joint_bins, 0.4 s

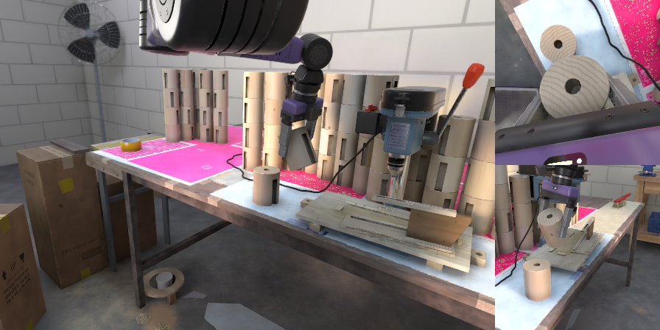R joints -95 91 95 107 105 86 -119, 663 409 160, 3 24 -97, 96 25 9, 82. Torso joints 380. Camera 199 -305 370, 39 87 -30, 92 -40 2

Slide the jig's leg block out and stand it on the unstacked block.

127 128 140 135 174 145 137 166 130
